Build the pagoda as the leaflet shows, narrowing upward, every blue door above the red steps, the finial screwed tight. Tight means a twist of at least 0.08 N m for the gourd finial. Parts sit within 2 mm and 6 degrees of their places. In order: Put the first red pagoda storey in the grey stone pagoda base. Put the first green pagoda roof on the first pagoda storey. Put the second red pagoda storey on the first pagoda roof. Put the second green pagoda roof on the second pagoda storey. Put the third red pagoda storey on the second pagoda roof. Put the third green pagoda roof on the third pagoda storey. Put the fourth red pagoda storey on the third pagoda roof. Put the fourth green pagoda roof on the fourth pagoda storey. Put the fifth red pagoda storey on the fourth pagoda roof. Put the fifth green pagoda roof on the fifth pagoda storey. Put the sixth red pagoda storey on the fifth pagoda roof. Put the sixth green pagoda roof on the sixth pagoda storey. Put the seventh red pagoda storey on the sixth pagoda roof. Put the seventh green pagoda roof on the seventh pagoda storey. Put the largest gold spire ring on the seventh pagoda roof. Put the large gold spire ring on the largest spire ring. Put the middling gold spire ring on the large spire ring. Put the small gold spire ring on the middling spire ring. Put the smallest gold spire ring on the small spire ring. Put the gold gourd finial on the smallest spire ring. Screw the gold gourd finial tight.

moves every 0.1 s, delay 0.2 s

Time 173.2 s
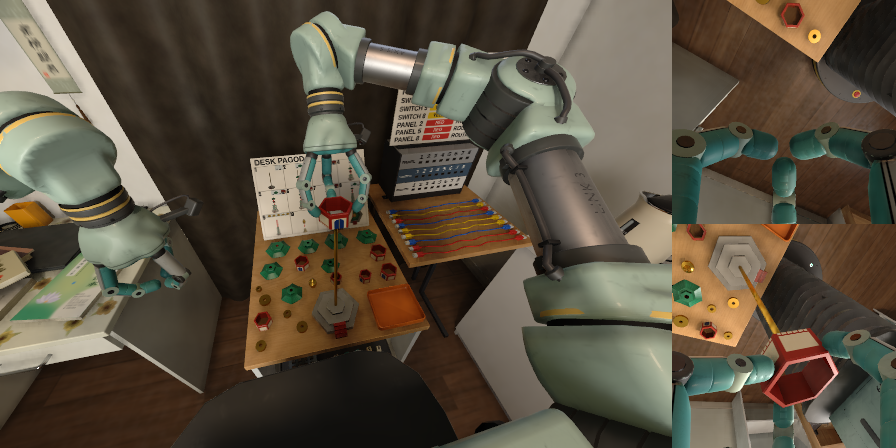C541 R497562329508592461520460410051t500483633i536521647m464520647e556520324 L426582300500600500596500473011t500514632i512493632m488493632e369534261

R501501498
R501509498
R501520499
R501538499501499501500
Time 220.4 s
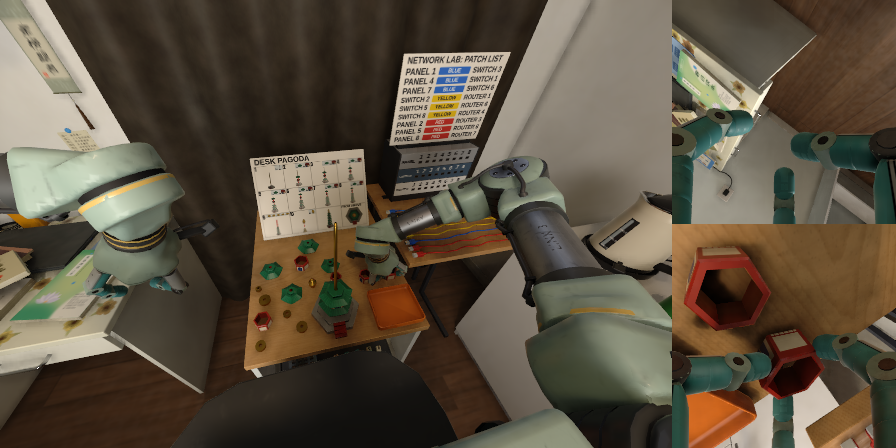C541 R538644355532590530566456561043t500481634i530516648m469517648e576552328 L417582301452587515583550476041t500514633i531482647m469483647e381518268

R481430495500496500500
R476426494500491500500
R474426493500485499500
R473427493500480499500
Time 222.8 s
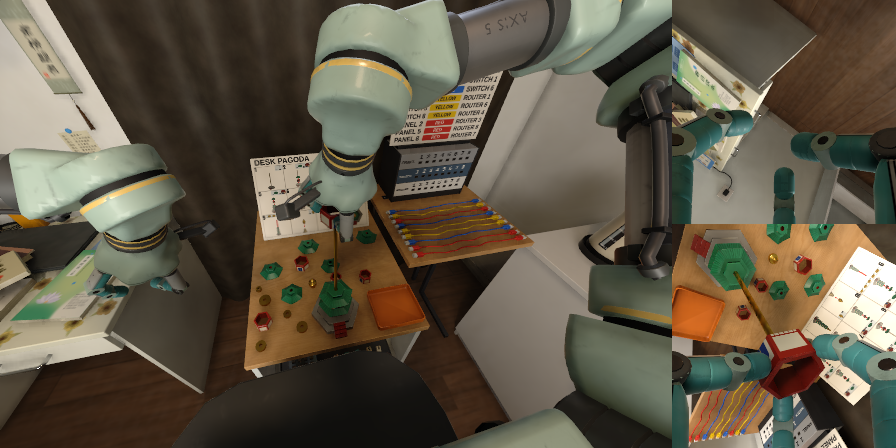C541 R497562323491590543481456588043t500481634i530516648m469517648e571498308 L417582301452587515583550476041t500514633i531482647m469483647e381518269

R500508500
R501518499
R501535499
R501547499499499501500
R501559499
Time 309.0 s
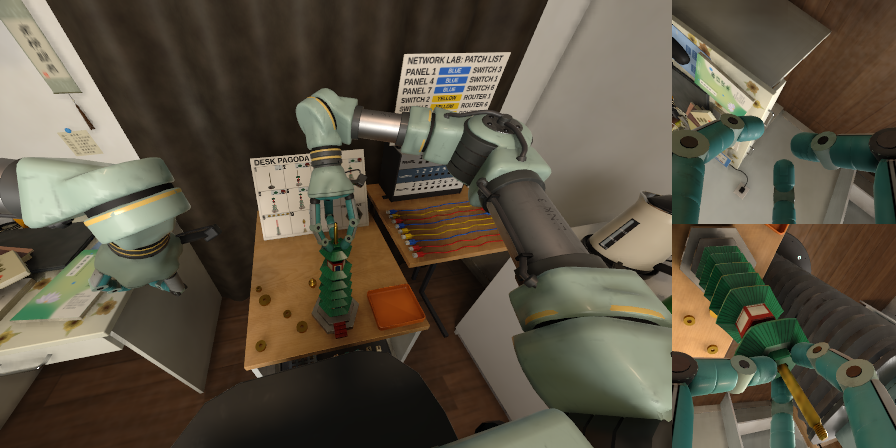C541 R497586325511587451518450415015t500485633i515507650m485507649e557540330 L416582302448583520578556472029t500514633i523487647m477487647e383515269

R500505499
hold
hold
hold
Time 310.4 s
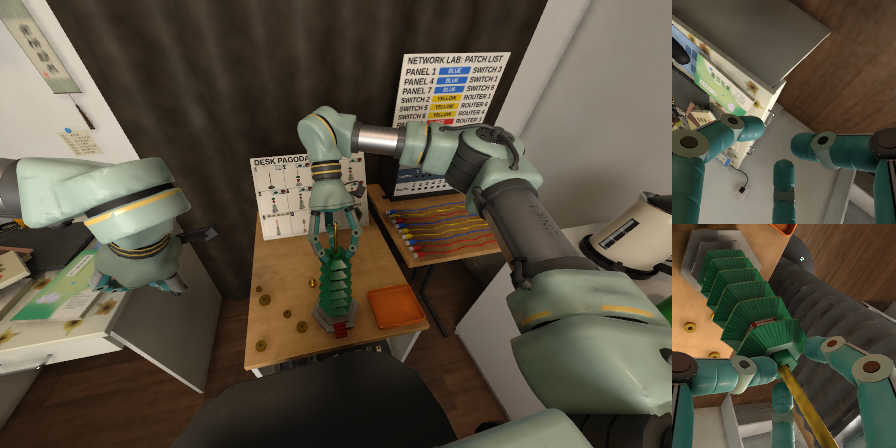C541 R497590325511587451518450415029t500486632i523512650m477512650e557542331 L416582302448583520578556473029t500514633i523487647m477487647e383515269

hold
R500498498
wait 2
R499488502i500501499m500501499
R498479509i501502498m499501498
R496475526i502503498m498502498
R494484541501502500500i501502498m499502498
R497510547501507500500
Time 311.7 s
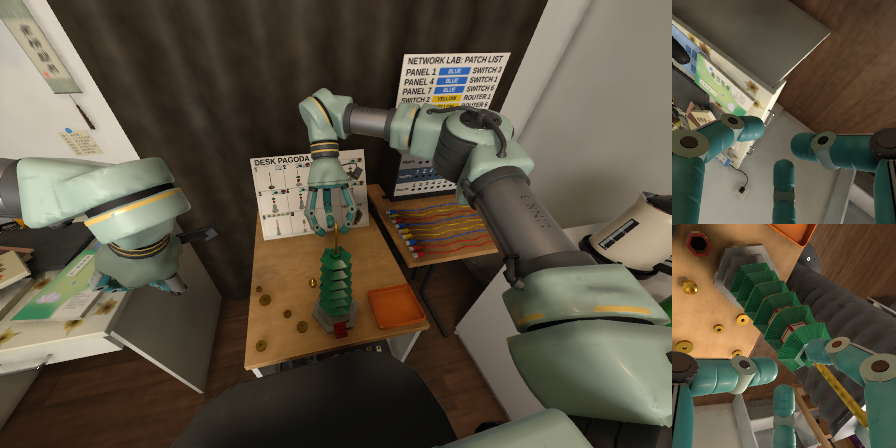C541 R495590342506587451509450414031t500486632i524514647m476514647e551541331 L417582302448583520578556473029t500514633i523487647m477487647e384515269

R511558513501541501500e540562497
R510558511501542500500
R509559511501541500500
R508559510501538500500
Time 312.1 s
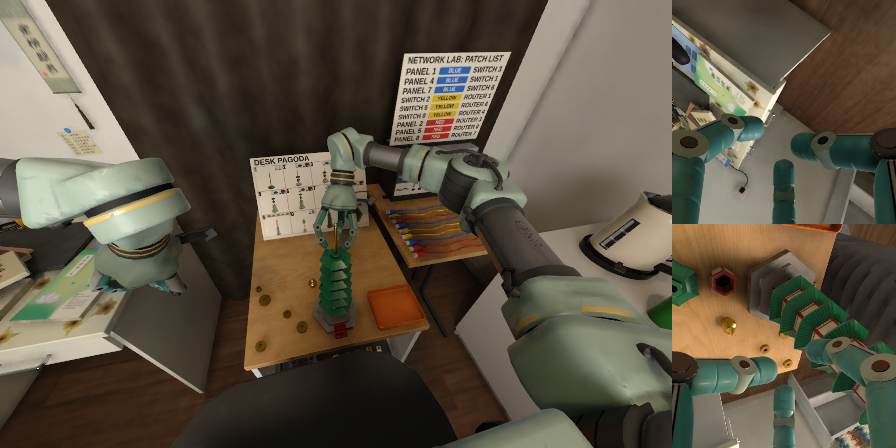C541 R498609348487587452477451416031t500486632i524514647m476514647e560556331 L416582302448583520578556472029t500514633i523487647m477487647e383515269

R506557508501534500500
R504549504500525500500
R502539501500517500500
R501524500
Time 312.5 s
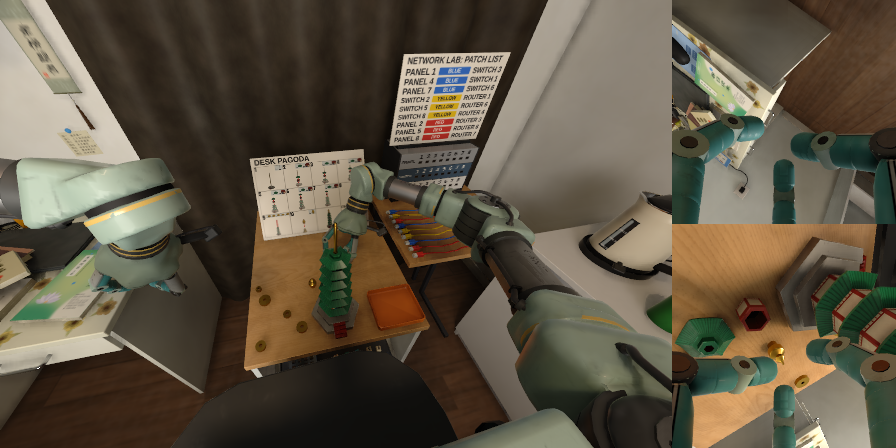C541 R500632352467587465440451437031t500486632i524514647m476514647e573578326 L416582302448583520578556472029t500514633i523487647m477487647e383515269

R500511499501504500500
hold
hold
hold
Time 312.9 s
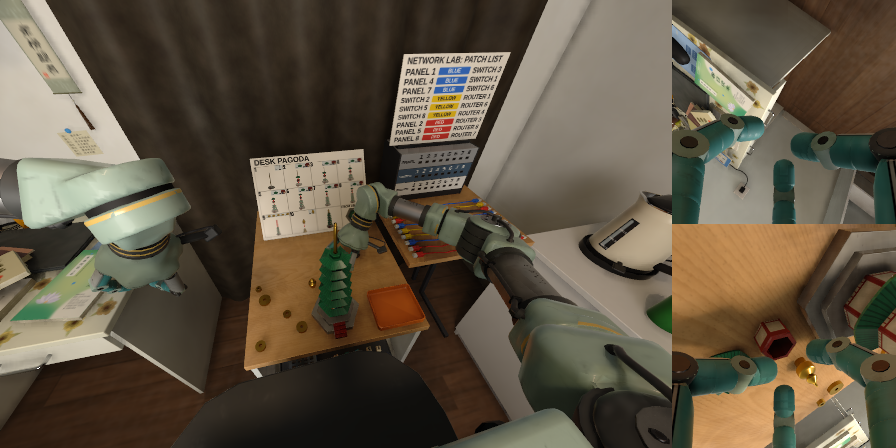C541 R500640353463587468433451444031t500486632i524514647m476514647e574582324 L416582302448583520578556473029t500514633i523487647m477487647e383515269

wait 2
R500504498
R499510498
R498518497
R498521497
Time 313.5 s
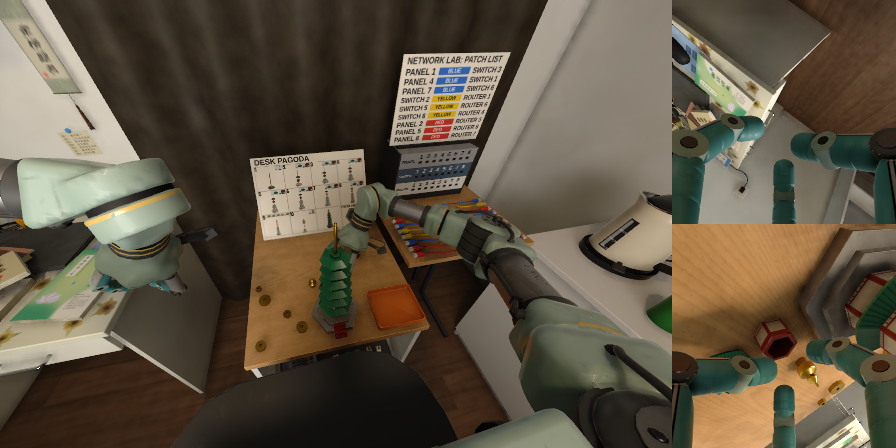C541 R500641353463587469433451444031t500486632i524514647m476514647e574583324 L416582302448583520578556473029t500514633i523487647m477487647e383515269

R498520497
R499515498500500500500
R499509498
hold
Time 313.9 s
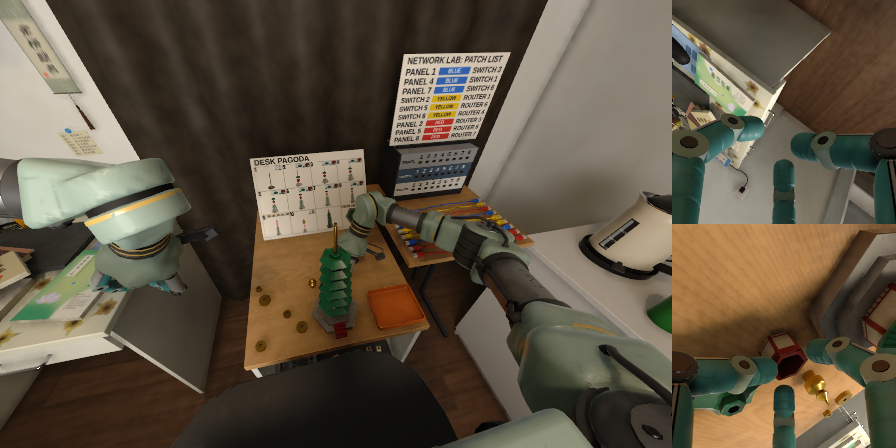C541 R499647352463587469433451444031t500486632i524514647m476514647e573586323 L416582302448583520578556472029t500514633i523487647m477487647e383515269

hold
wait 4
R499498499
hold
hold
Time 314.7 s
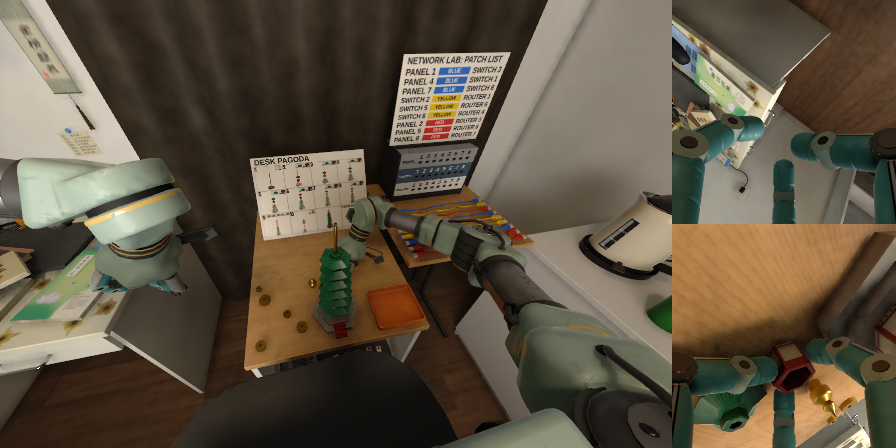C541 R499650352463587468433451444031t500486632i524514647m476514647e572587323 L416582302448583520578556473029t500514633i523487647m477487647e383515269

Ri495497500m504497501
hold
Ri495497500m505497500
Ri494496499m507497499
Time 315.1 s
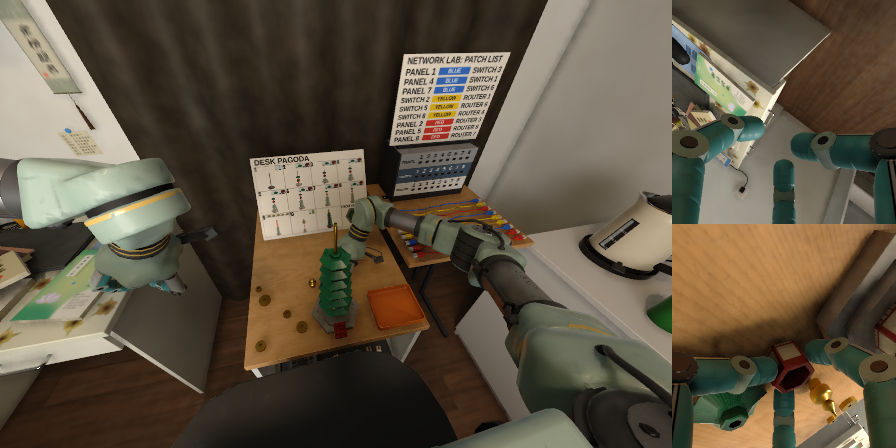C541 R499650352463587468433451444029t500486632i522513647m477513647e572587323 L416582302448583520578556473029t500514633i523487647m477487647e383515269

Rm507497498
Ri493496498
Ri492496497
Ri491496496
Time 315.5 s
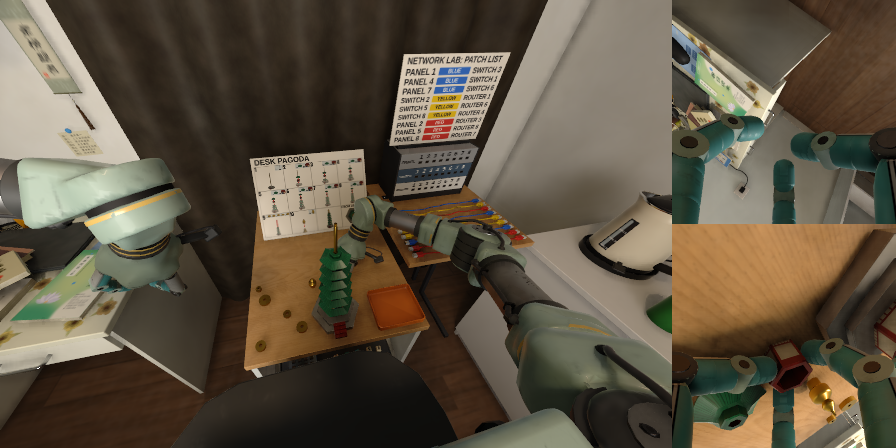C541 R499649352463587468433451444026t500485633i521511648m479512648e572587323 L416582302448583520578556473029t500514633i523487647m477487647e383515269

Ri490497496
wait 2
R501493499
R501485499
R501470498
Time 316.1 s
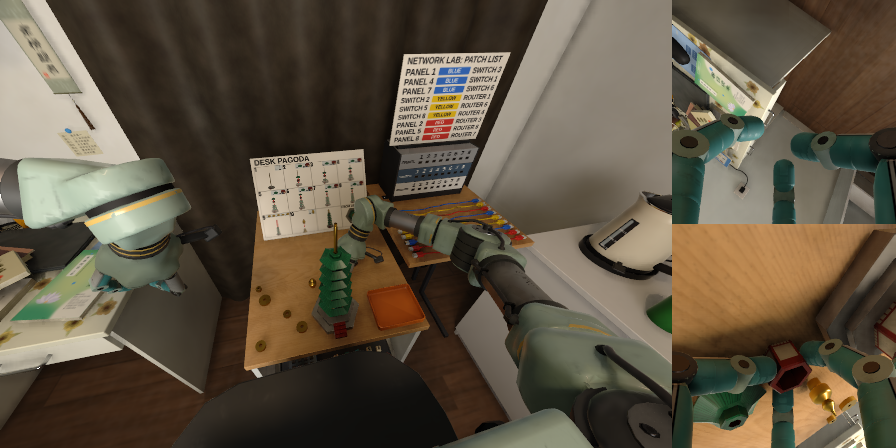C541 R499650352463587468433451444026t500485633i520511648m478511648e572587323 L416582302448583520578556473029t500514633i523487647m477487647e383515269

R501455497
R504440494
R506429492
R508424490
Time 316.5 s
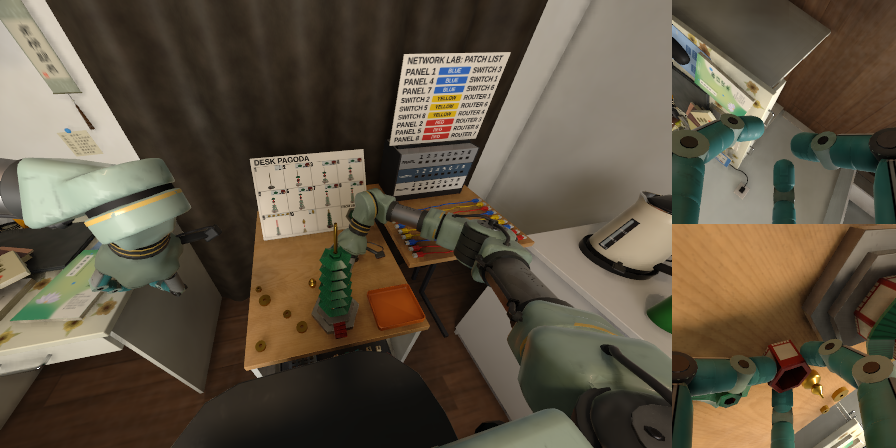C541 R499640352463587469433451444026t500485633i520511647m478511648e575581324 L416582302448583520578556472029t500514633i523487647m477487647e383515269

R509422490
R509423489499499500500
R509422488
R509423488
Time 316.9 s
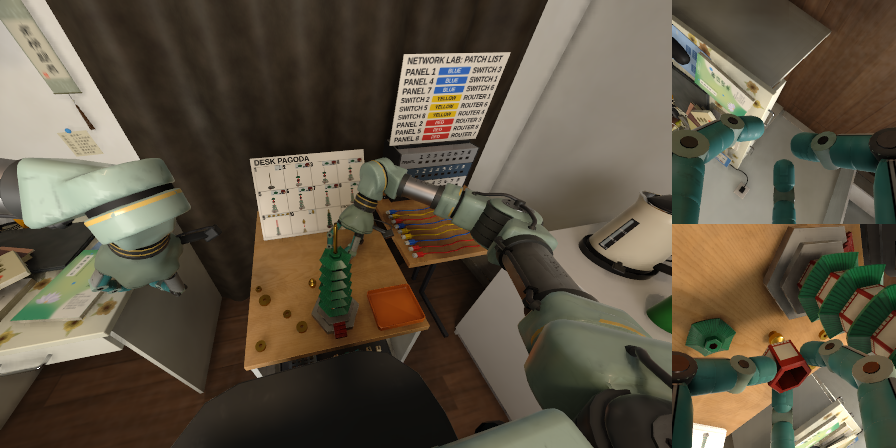C541 R502615349463588469433452444026t500485633i520511647m478511648e581567325 L416582302448583520578556473029t500514633i523487647m477487647e383515269

R510423487
R508424485
R507424482
R502425478500499500500
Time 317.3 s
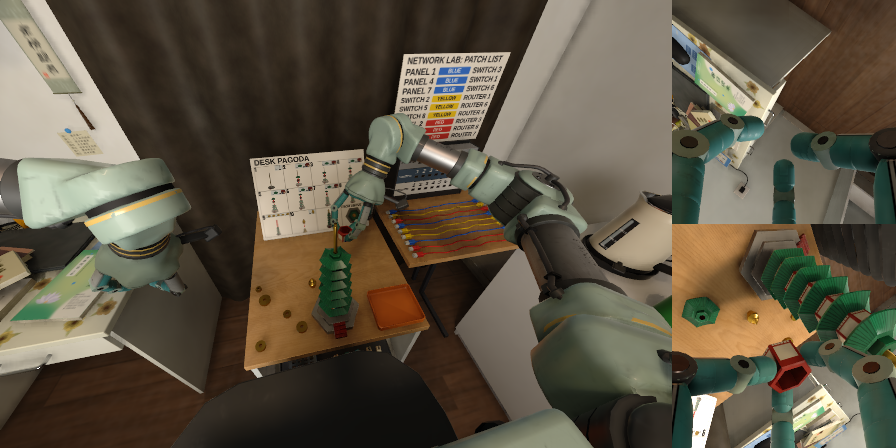C541 R505592346463587468434451443026t500485633i520511647m478511648e583557325 L416582302448583520578556473029t500514633i523487647m477487647e383515269

R497430472
R486449463
R477472457499499500500e485496505
R476496462
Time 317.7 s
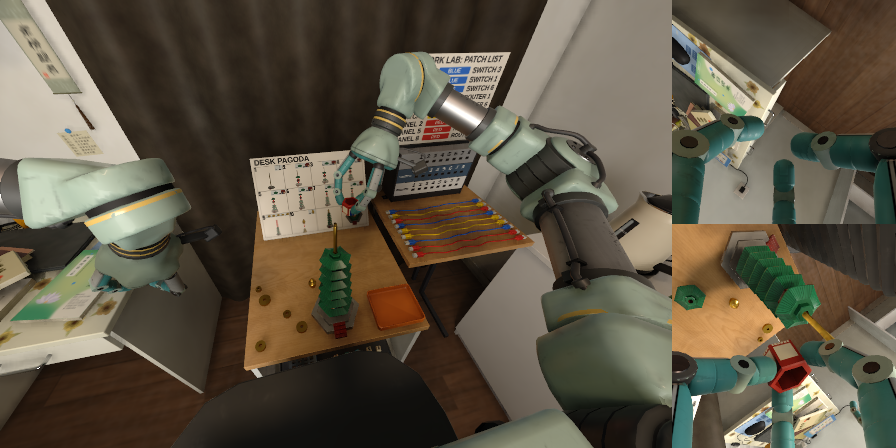C541 R506564338463587468434451443026t500485633i520511647m478511648e583540324 L416582302448583520578556473029t500514633i523487647m477487647e383515269

R482508474
R491510487
hold
hold
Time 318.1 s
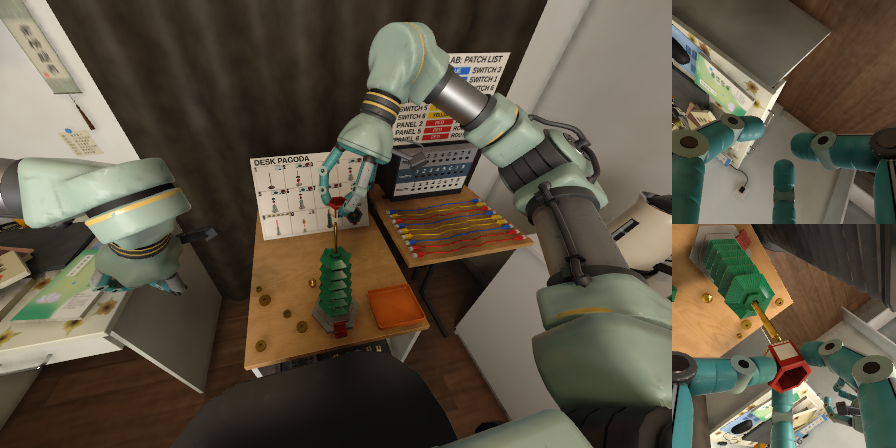C541 R499562327464587468434451443026t500485633i520511647m478511648e579543326 L416582302448583520578556472029t500514633i523487647m477487647e383515269

hold
hold
R500508498501499501500
R500519498
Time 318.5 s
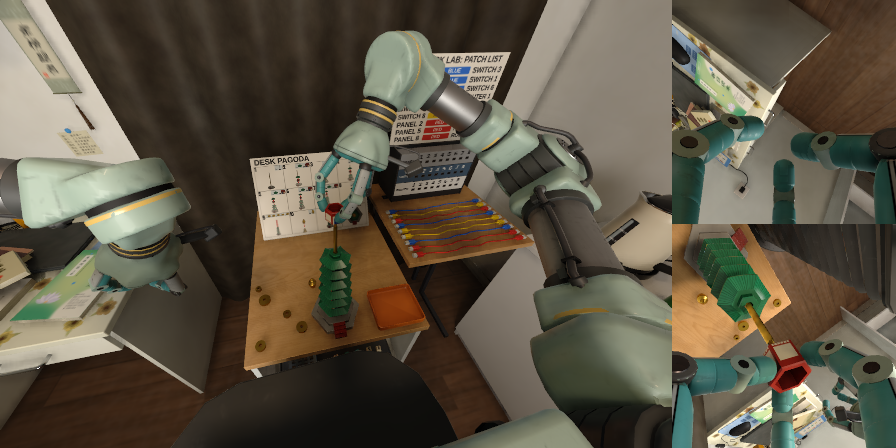C541 R498563326463587467434451443026t500485633i520511647m478511648e579544326 L416582302448583520578556473029t500514633i523487647m477487647e383515269

R500536498501498502500
R500547499
R501549499
R501543499
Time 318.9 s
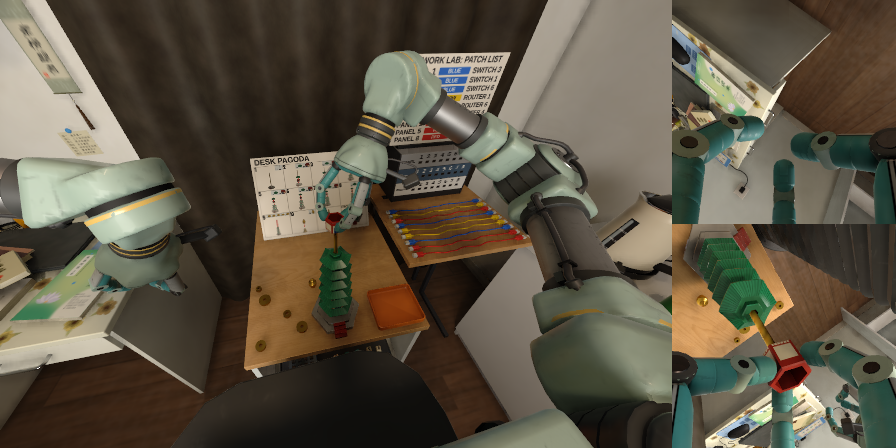C541 R498570326463587467436450441026t500485633i520511647m478511648e580548326 L416582302448583520578556473029t500514633i523487647m477487647e383515269

R500529498
R500518498
R500510498
R500507499
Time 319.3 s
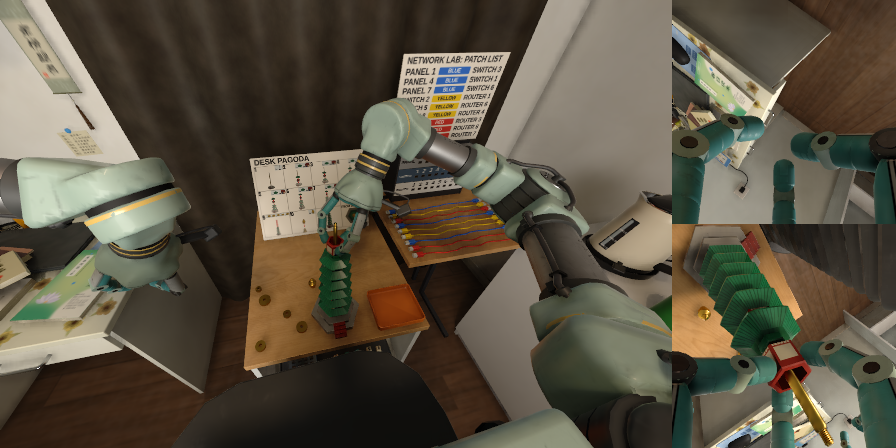C541 R498585326462587467437450441026t500485633i520511647m478511648e583558325 L416582302448583520578556472029t500514633i523487647m477487647e383515269

R500507499
R500506499
hold
R500501499
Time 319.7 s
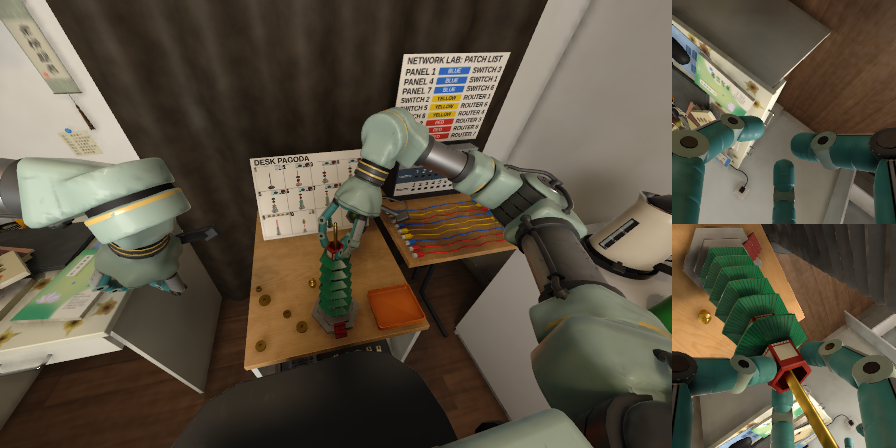C541 R498588326462587467437450441026t500485633i520511647m478511648e583560325 L416582302448583520578556473029t500514633i523487647m477487647e383515269

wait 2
Ri505503500m495503500
Ri504502499
Ri504502499
Ri504502500
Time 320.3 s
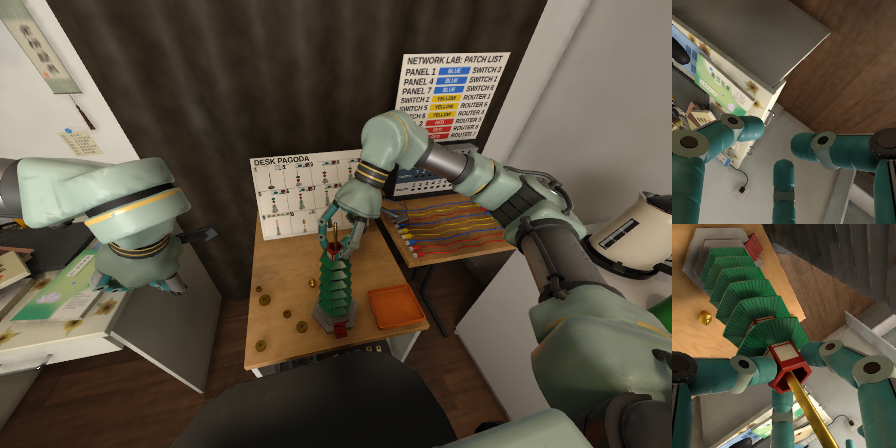C541 R498588326462587467437450441027t500485632i520512647m477512648e584561325 L416582302448583520578556473029t500514633i523487647m477487647e383515269

Ri502501501m500499500
Rm501499500
hold
hold
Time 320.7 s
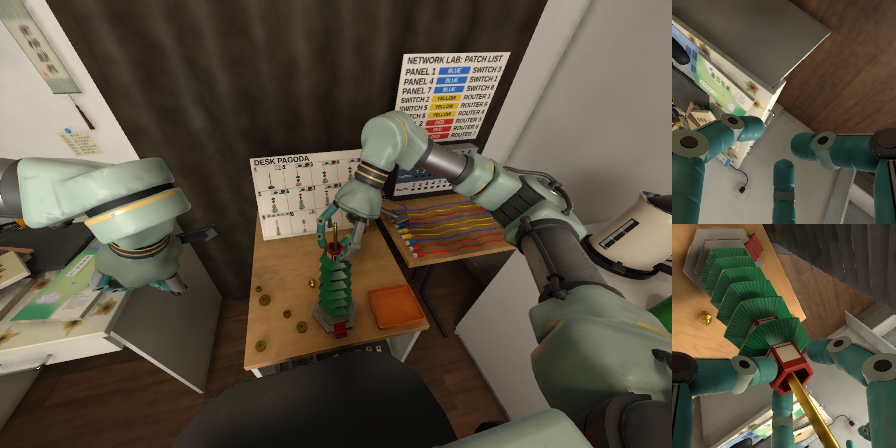C541 R498589326462587467437450441032t500486632i525515648m475513648e584561325 L416582302448583520578556472029t500514633i523487647m477487647e383515269

Rm501500500
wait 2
R502489500
R506480504
R516473515i499500500
R525478527i499500500
R523500538500504500500i500500499m499501499
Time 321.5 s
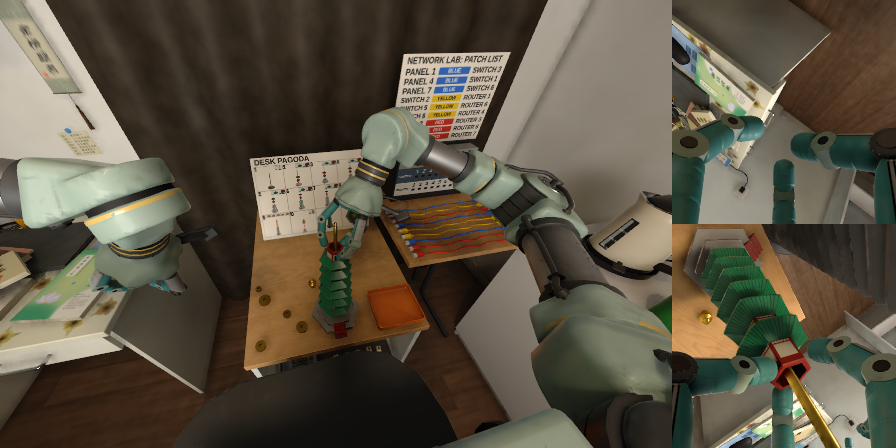C541 R499585327462587467437450441032t500486632i525515648m475513648e584557325 L416582302448583520578556472029t500514633i523487647m477487647e383515269

R513526543500508500500i501500499m499502499
R501546542499516501500
R492553538499524502500
R488553532499531502500
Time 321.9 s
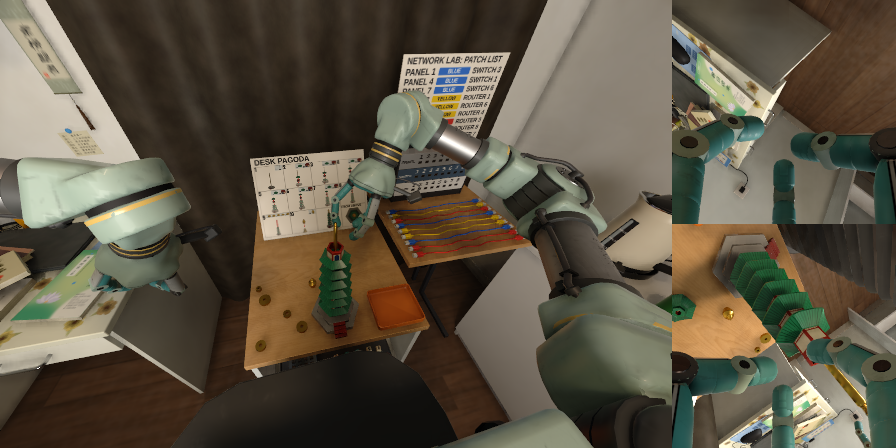C541 R505584338461586469435450443032t500486632i525515647m475514647e587556324 L416582302448583520578556473029t500514633i523487647m477487647e383515269

R487551528499534503500
R486550525499535503500
R486551525499536504500
R486552524499536504500
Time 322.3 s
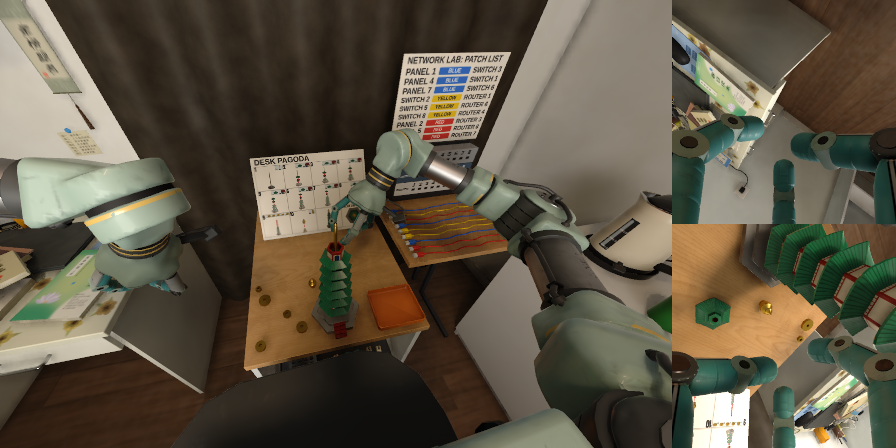C541 R502605352450585483420447471033t500486632i526515647m474515647e588572322 L416582302448583520578556472029t500514633i523487647m477487647e383515269

R486553523500535504500
R488553520500532503500
R489551516501528503500
R493545510501520502500
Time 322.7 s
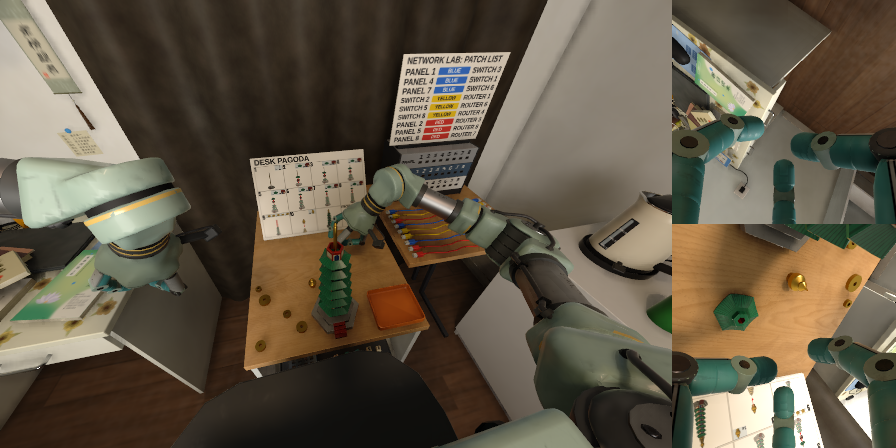C541 R497623361444582504418443506034t500486632i526515647m474515647e587586318 L416582302448583520578556472029t500514633i523487647m477487647e383515269

R496536504501512501500
R499521501501506501500
hold
hold
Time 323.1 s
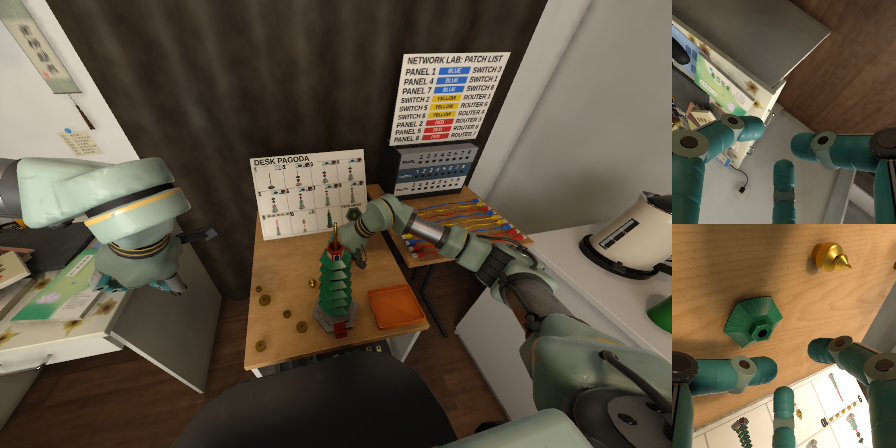C541 R494637365444581516422442523034t500486632i526515647m474515647e585594315 L416582302448583520578556473029t500514633i523487647m477487647e383515269

hold
R499504499
R498510499
R497517500
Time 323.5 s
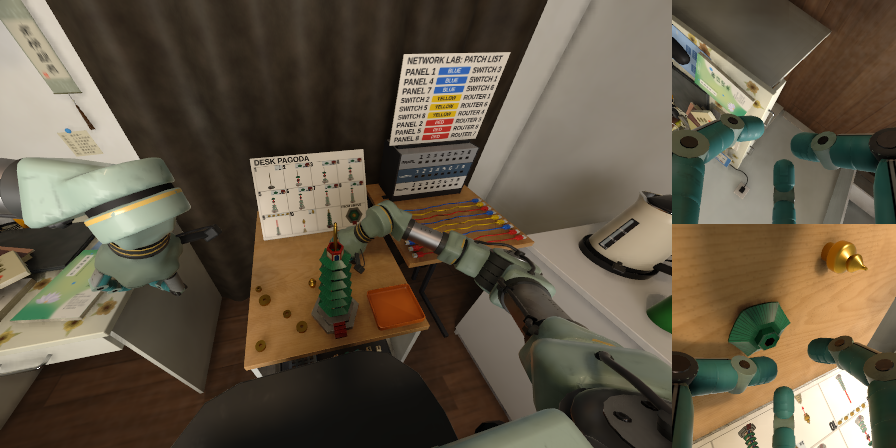C541 R494640365444581518423441525034t500486632i526515647m474515647e585596314 L416582302448583520578556473029t500514633i523487647m477487647e383515269

R497520500
R497519500
R497515500
R498508499
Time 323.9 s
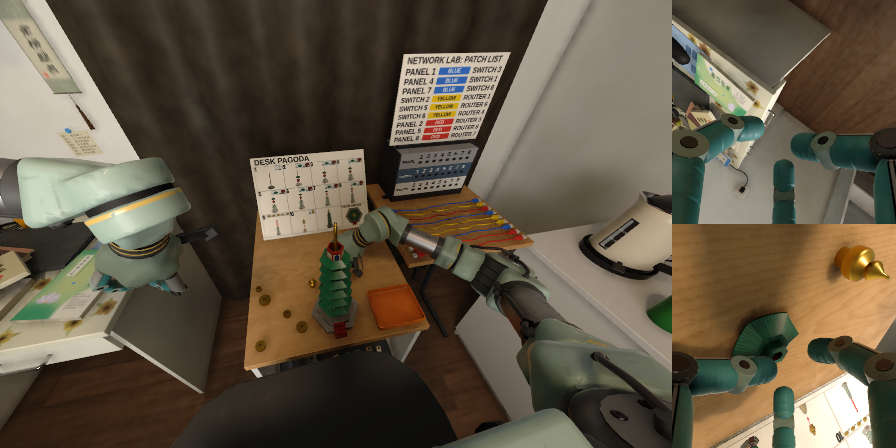C541 R493646365444581518423441525034t500486632i526515647m474515647e583600313 L416582302448583520578556472029t500514633i523487647m477487647e383515269

hold
R500500499
hold
hold
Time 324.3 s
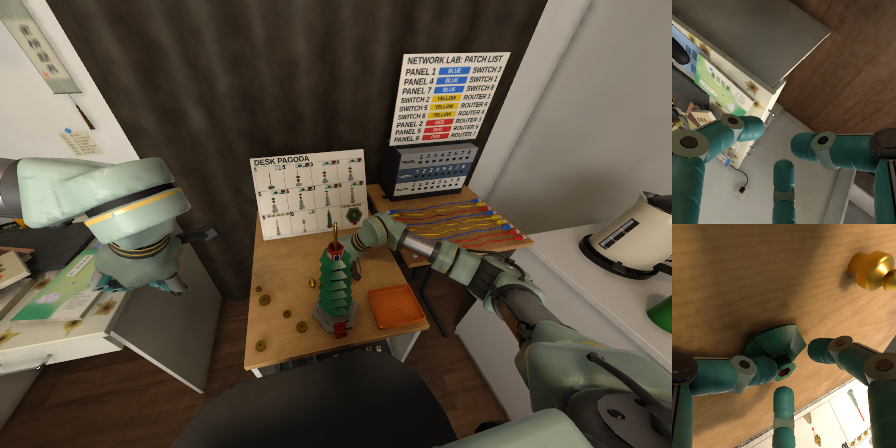C541 R493649366444581518423441525033t500486632i526515647m474515647e583601313 L416582302448583520578556472029t500514633i523487647m477487647e383515269

Ri493496500m508496499
Rt500499500i494497501m506497501
Ri494497501m506497501
Ri494497501m506497501
Ri494497501m506496501
Ri494496500m507496500
